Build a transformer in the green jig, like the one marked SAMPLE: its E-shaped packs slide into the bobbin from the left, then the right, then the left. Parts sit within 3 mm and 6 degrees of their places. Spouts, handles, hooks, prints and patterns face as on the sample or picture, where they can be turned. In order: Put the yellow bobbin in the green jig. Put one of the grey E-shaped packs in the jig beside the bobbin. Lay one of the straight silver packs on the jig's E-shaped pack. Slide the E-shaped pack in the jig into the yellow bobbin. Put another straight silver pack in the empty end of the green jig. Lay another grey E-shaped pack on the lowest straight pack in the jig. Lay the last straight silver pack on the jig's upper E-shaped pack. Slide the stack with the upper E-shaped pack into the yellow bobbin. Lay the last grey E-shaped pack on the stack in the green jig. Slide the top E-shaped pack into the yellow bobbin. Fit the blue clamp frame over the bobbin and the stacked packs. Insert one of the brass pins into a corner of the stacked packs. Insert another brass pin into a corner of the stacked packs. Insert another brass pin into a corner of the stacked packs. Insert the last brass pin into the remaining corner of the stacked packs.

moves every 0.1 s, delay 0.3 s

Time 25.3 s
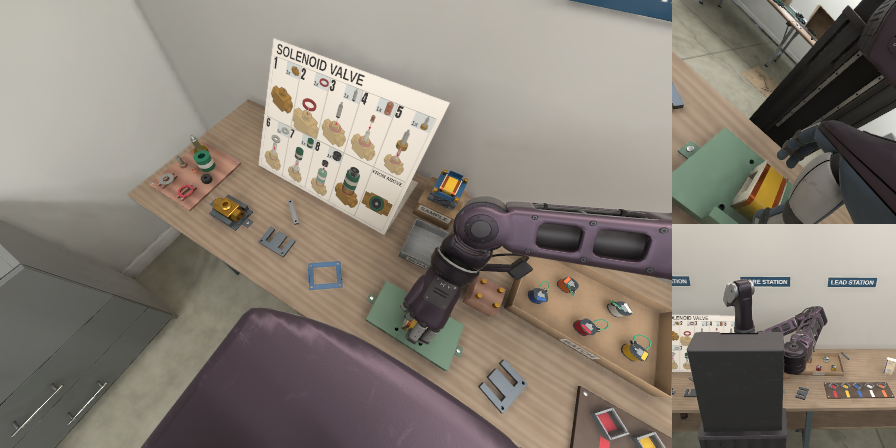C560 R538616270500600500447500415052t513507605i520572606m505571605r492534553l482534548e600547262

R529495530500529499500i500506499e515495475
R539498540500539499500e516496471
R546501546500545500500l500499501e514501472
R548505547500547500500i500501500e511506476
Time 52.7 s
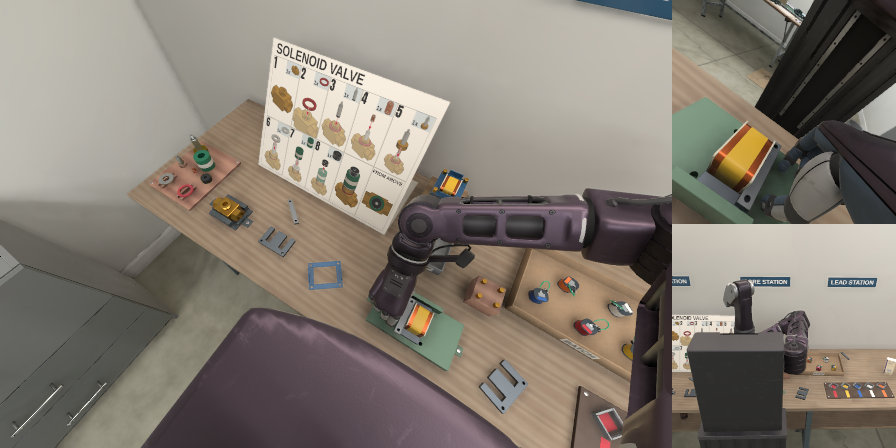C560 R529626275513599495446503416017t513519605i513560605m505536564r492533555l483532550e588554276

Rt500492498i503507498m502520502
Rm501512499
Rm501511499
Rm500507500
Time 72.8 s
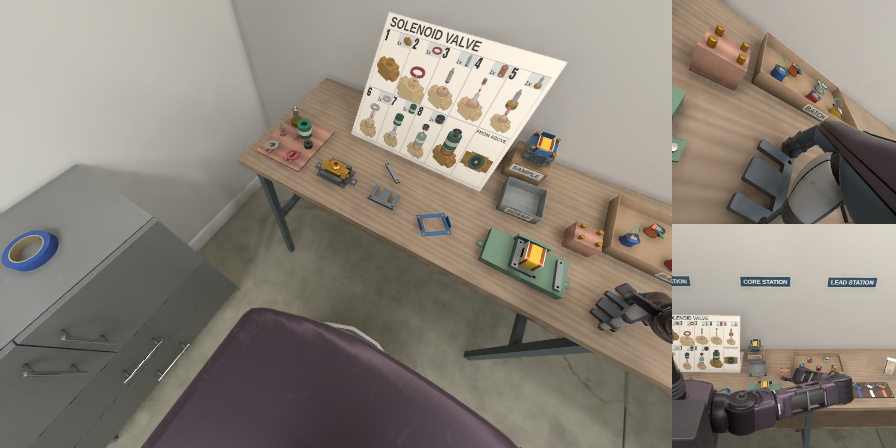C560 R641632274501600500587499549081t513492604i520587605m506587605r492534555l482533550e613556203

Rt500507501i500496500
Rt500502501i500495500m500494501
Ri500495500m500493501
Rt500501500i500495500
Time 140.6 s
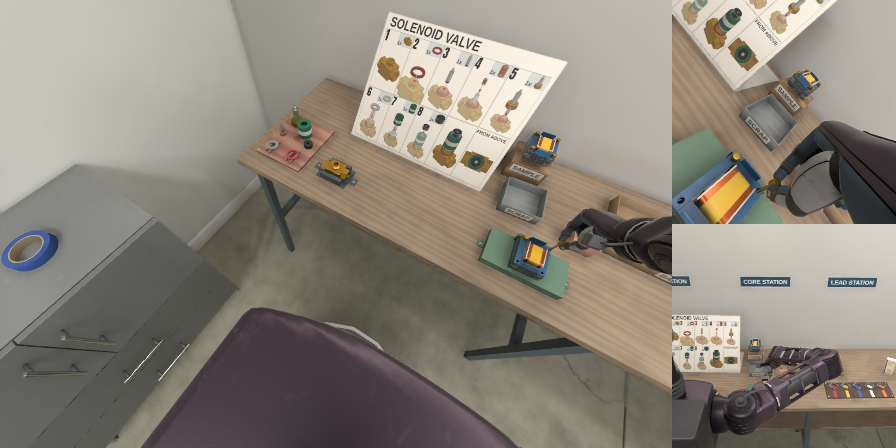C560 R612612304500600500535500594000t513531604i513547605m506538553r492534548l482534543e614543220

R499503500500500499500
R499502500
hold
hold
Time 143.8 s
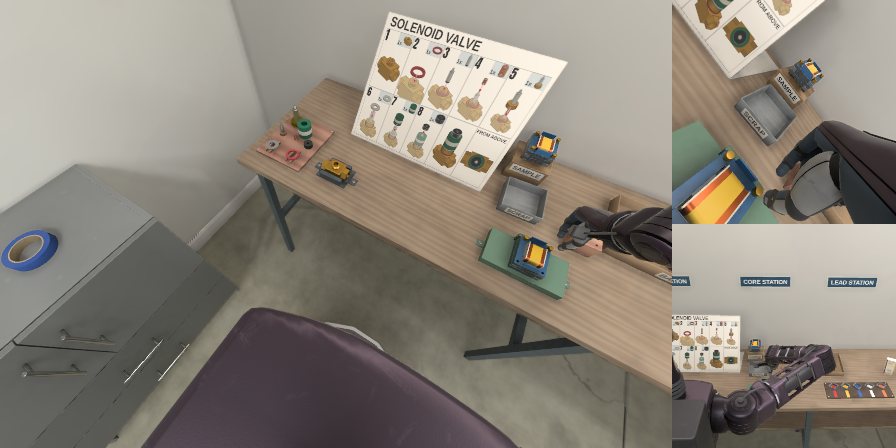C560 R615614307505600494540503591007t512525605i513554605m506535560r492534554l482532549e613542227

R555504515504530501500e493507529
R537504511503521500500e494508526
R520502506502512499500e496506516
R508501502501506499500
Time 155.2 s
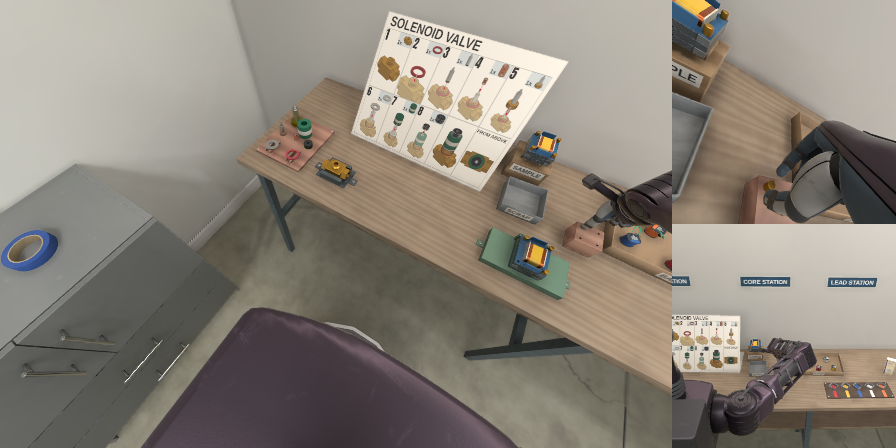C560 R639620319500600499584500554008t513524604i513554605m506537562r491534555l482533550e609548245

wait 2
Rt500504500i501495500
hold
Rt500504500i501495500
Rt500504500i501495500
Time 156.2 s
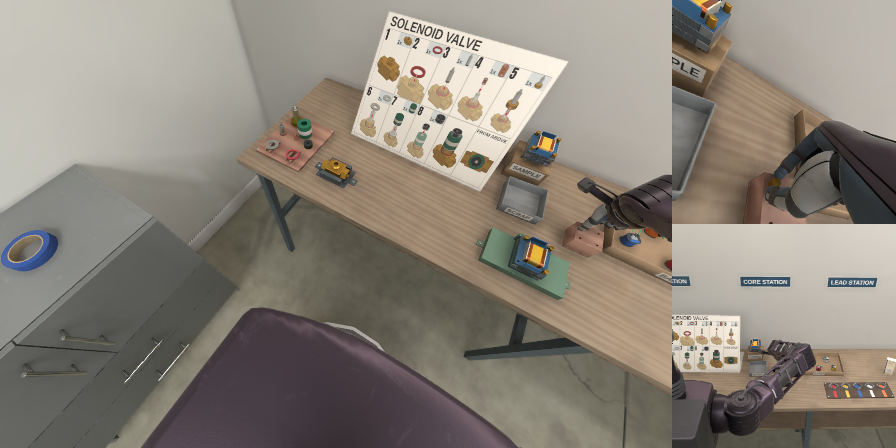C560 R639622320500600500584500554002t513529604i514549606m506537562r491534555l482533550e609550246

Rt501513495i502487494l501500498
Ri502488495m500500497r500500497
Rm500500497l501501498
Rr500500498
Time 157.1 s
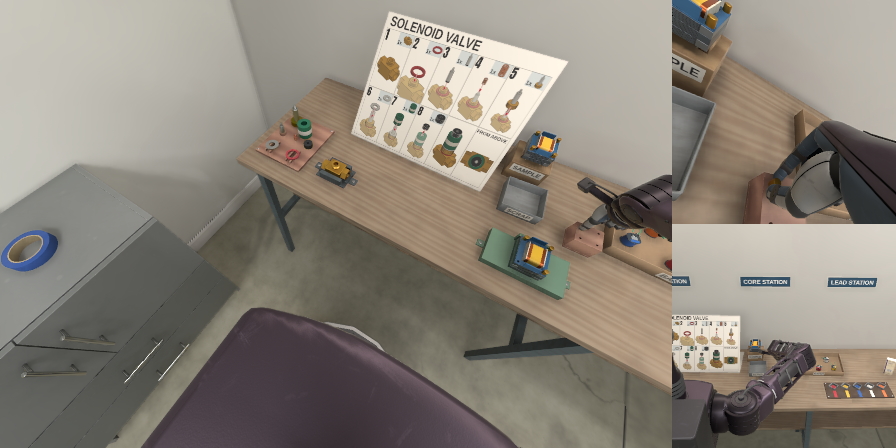C560 R639622320500600500584500554000t513530604i514547605m506537556r492534551l482534546e609550246

hold
R498498499
Rm500501499r500501499l500501499
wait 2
R499496499
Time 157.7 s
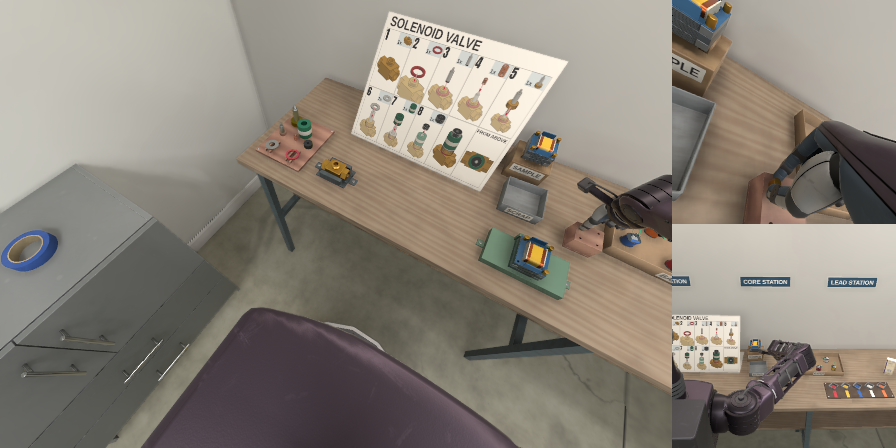C560 R639622319500600500584500554000t513530604i514547605m506537554r492534549l482534544e609550245

R499491499r500501499
R498484500
R497479499500499500500
R491476496500497500500e503484490
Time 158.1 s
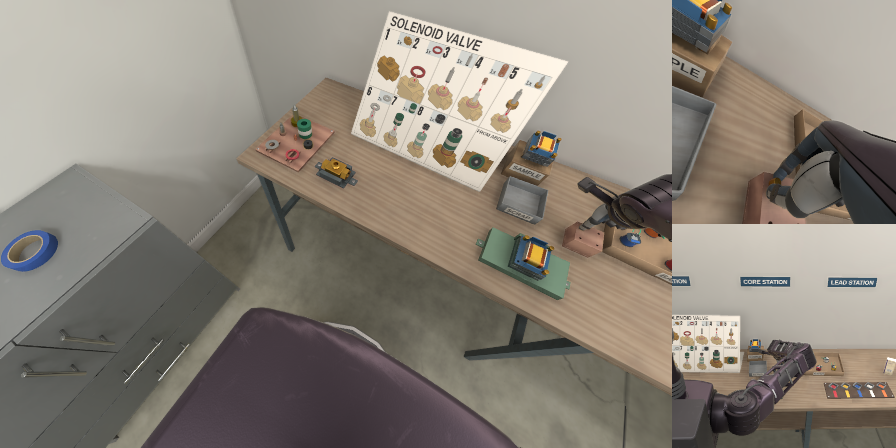C560 R639622319500600500584500554000t513530604i513547605m506538553r492535548l482535543e609550245

R483476492500493500500
R468480487500487500500
R456484481500482500500
R447488477500478500500
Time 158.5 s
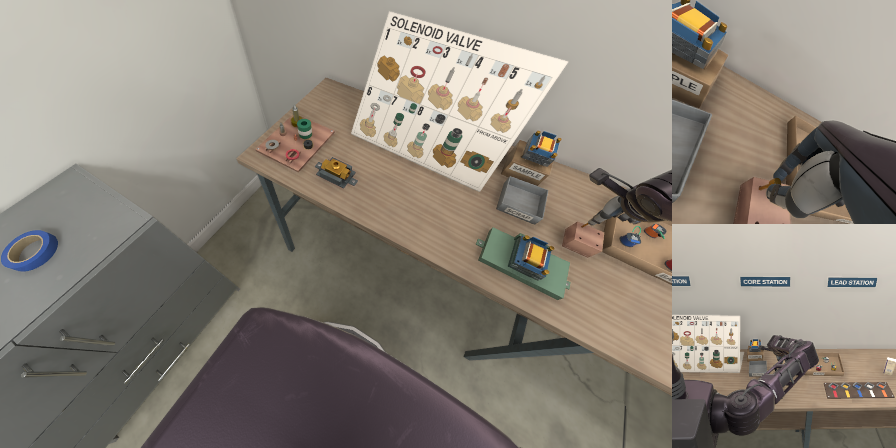C560 R637614319500600500583500555000t512530604i514547605m506538553r492535547l482535543e610545243

R443491475500476500500e505493468
R441495474499475501500e503494473
R443498475499476501500
R454505481500481501500
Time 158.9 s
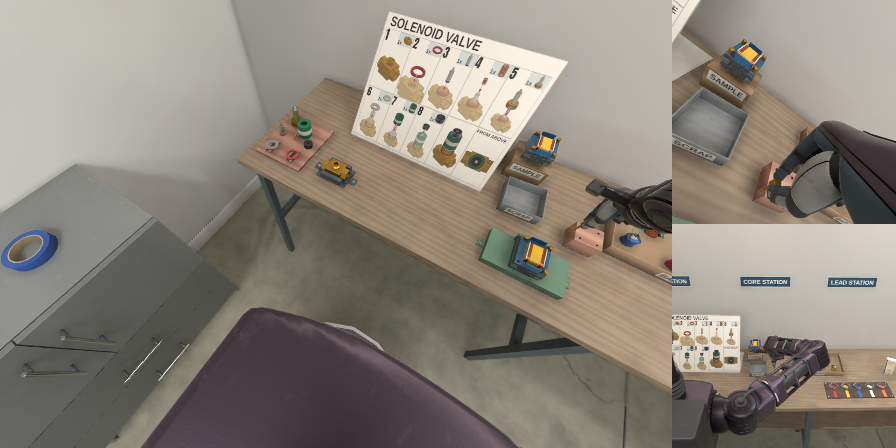C560 R624608313501600500571500570000t512530604i514547605m506538553r492535547l482535543e613541231

R466511486500486501500
R480513492499492501500
R491511497
R497507500500499500500
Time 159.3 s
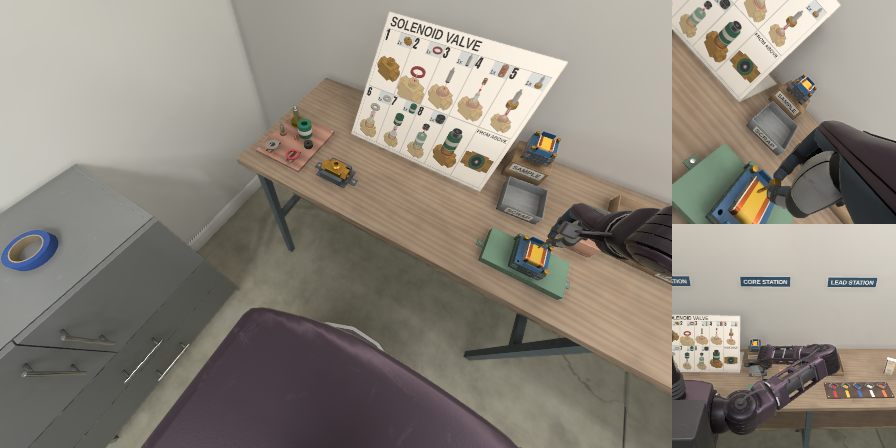C560 R602606303501600500544500590000t512530604i514547605m506538553r492535547l482535543e614540222

hold
hold
hold
hold
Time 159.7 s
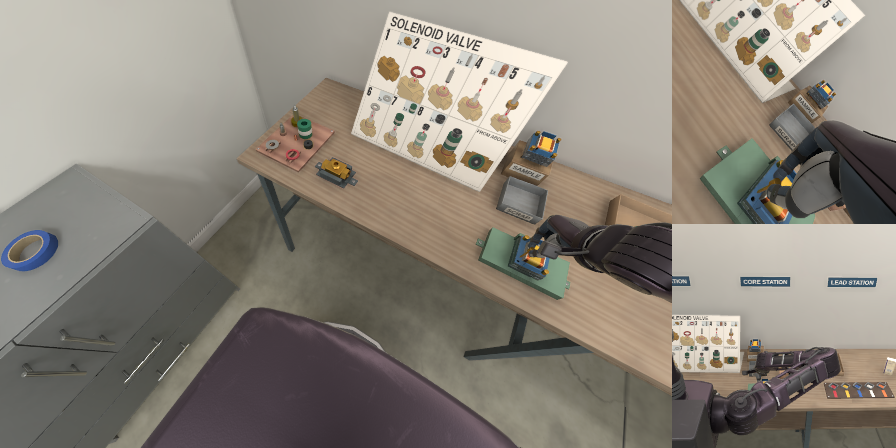C560 R595611300500600500535500594000t512530604i514547605m506538553r492535547l482535543e614542222

hold
R500500500
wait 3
R499501499
R498502497t503512496r499501500
R498503497
R498504497
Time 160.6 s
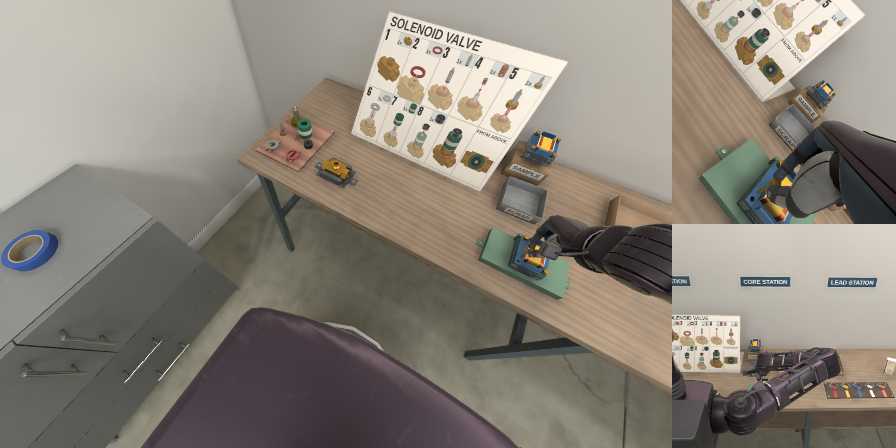C560 R595611300500600500535500594000t512530604i514547605m506538553r492535547l482535543e614542221

R499505498
R499505499
hold
hold
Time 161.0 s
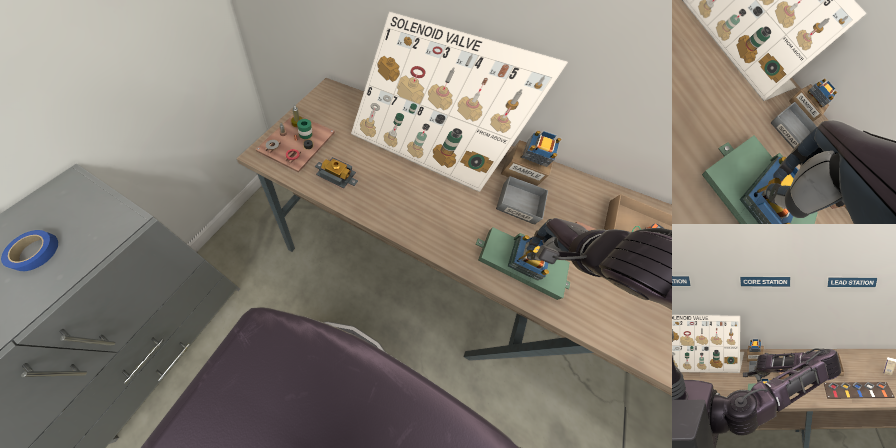C560 R595613299500600500535500594000t513530604i514547605m506538553r491536547l482535543e614543221

hold
R499502500
R499505500
R499509500
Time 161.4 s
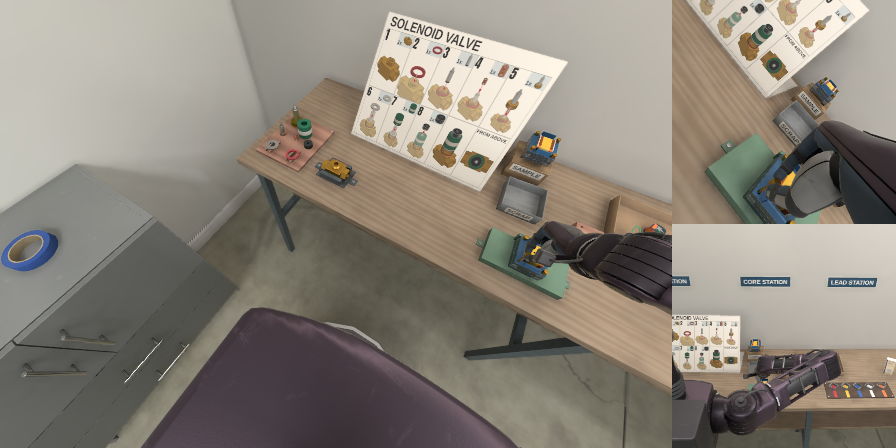C560 R595614299500600500535500594000t513530604i514547605m506538553r491536547l482535543e614544221

R499512500
R499512500
R499509500
R499505500
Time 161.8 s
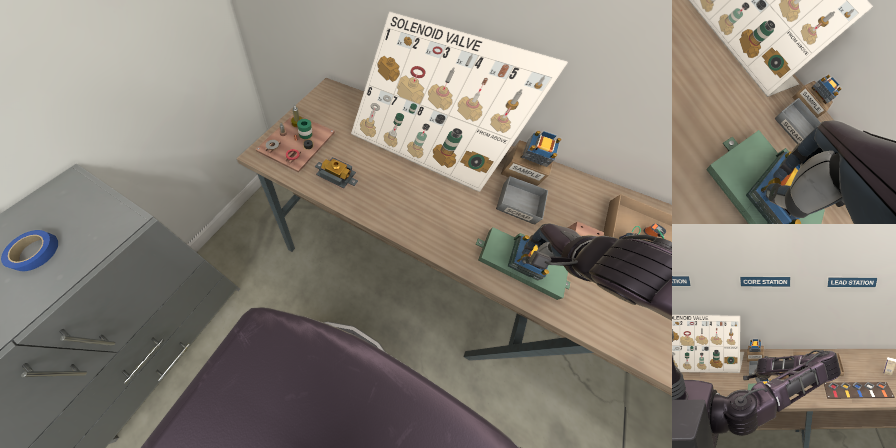C560 R595617299500600500535500594000t513530604i514547605m506538553r491536547l482535543e614545221

Rt501511496
hold
hold
Rt500506498i501494498
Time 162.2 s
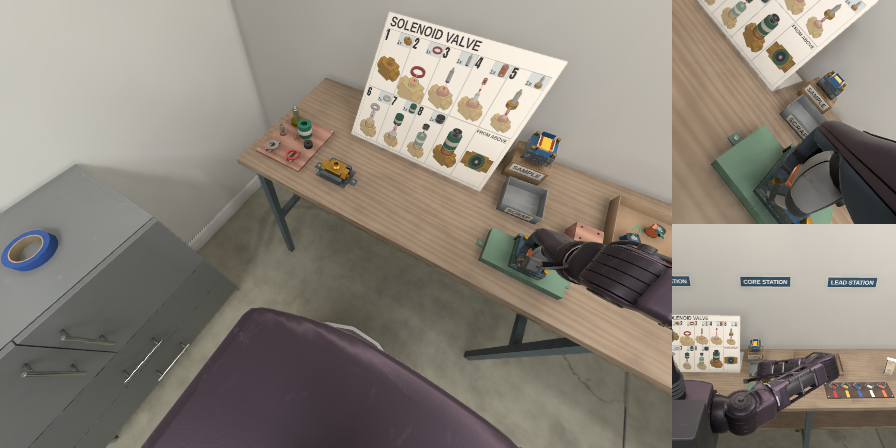C560 R595620299500600500535500594000t513530604i514547605m506538553r491536547l482535543e614548222

Rt501500500i500499500
Rt501498500i500502500
Rt501496500i500504500
hold
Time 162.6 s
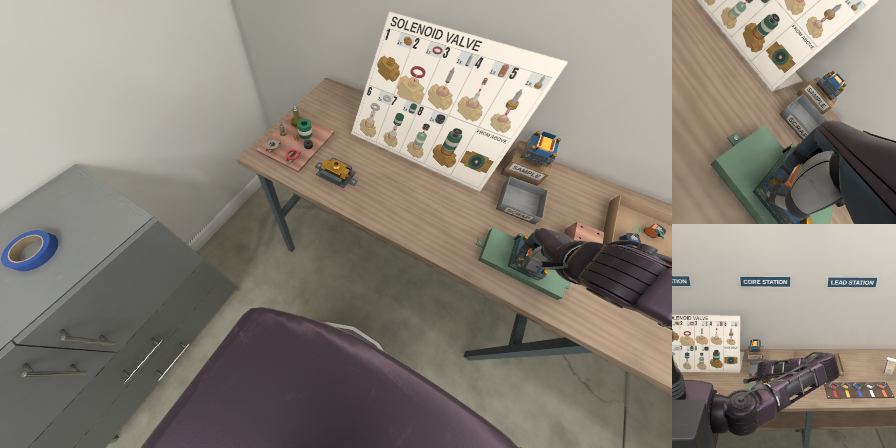C560 R595620299500600500535500594000t513530604i514547605m506538553r491536547l482535543e614548222

Rt500498500
Rt499500500i499503500m500498503r500498502l501498502
Rt499500500m500499503r500499503l500499502
Rm500499506r500498506l500498505
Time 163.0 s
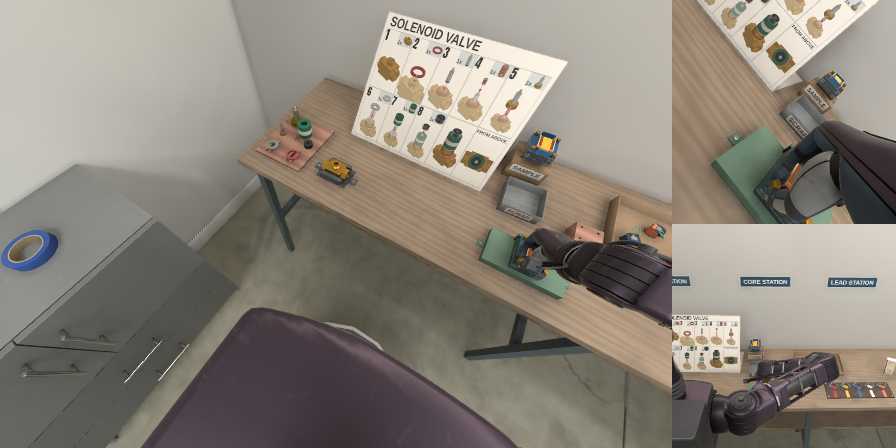C560 R595620299500600500535500594006t514526604i513551605m506538553r491536547l482535543e614548222

Rt500499501l500499503
R499496500r500500502l500500501e500495499
R499490500m499500502r500500502l501500501e500492498
R499488500e500492497
R499492500m500500502
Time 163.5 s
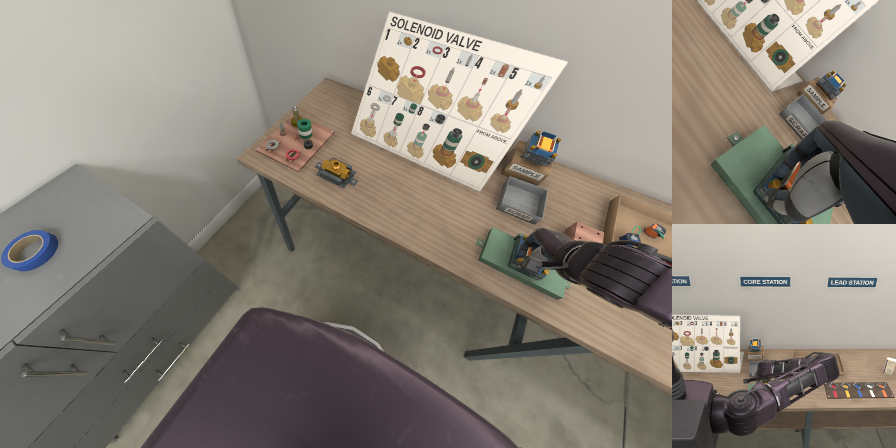C560 R595620299500600500535500594007t513526604i513553605m506536558r491534552l481533547e614548222

Rm500500502r500500502l500500501
Rl500500501
Rl500500501
R498498499t500495500i500506500l500500501
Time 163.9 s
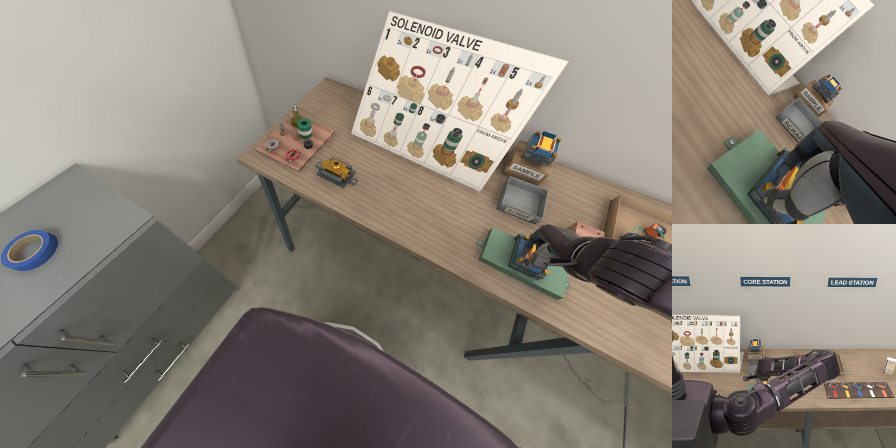C560 R595617299500600500535500594007t513525605i513554605m505536560r491534554l482533548e614545222

R498492497t500483500i500517500
R497483493t500476500i500524500m500500501
R495470488
R493462485
R493465486
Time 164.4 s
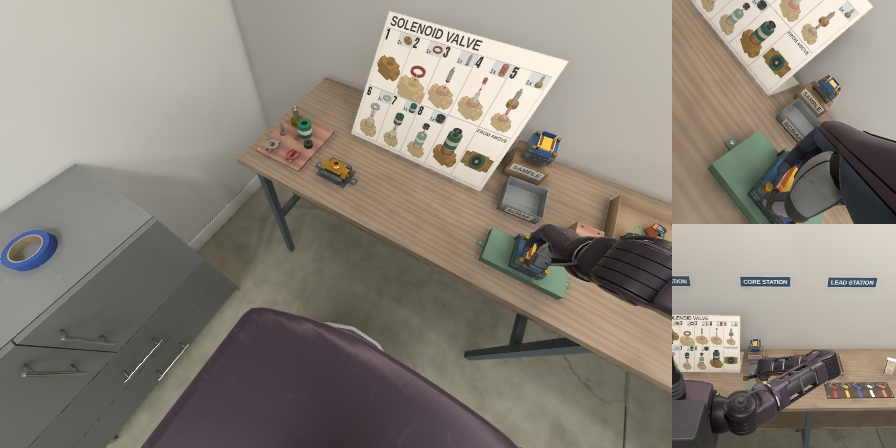C560 R594615298500600500535500594016t513520605i513560605m505536562r491534556l482533549e614544221

R495476490
R498488495
R499495499
hold
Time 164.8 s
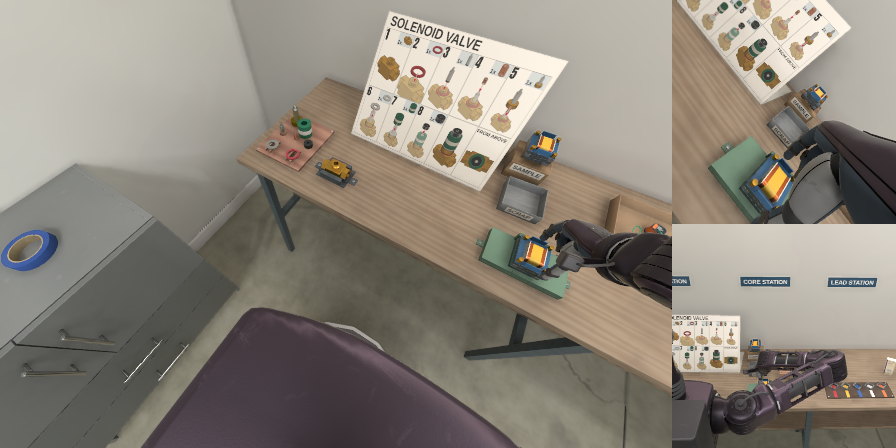C560 R592602293500600500535500594044t513501605i513578605m505536563r491534556l482533550e614540213

hold
hold
hold
hold
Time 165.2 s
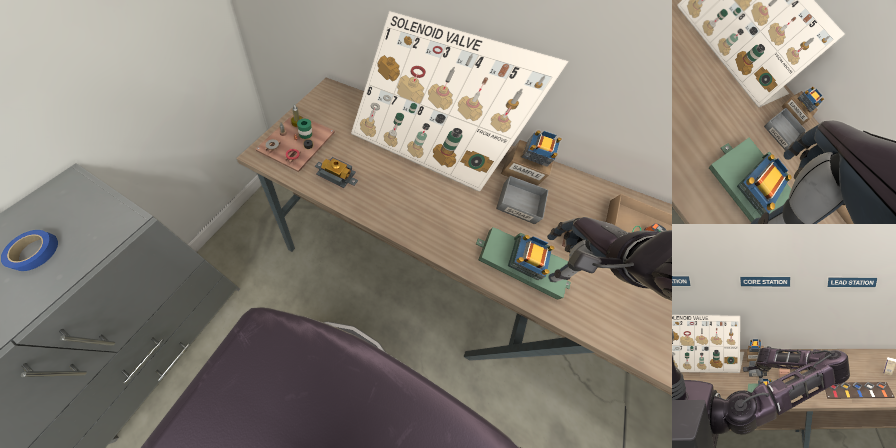C560 R592599292500600500535500594045t513500605i513578605m505536563r491534556l482533550e613539211

hold
hold
hold
R499500500
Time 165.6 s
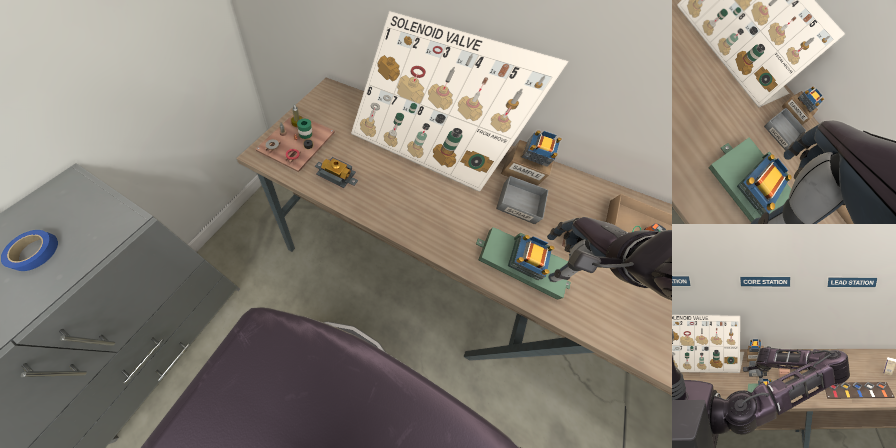C560 R592599292500600500535500594045t513500605i513578605m505536563r491534556l482533550e613539211

hold
hold
hold
hold
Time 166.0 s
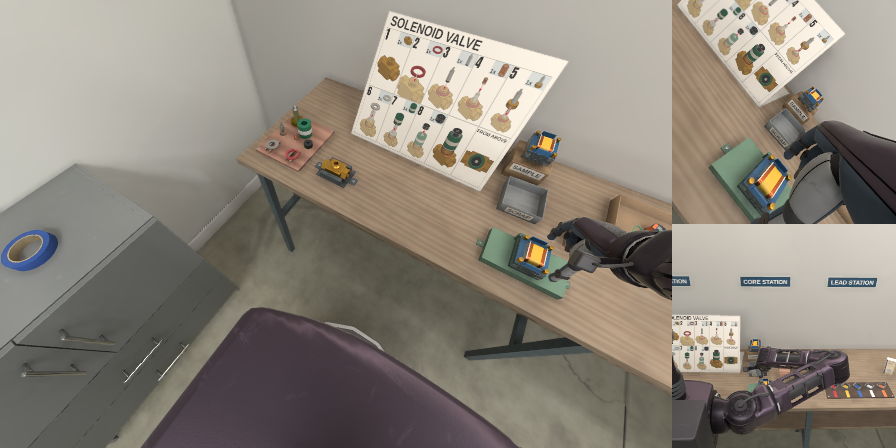C560 R592599292500600500535500594045t513500605i513578605m505536563r491534556l482533550e613539211

done
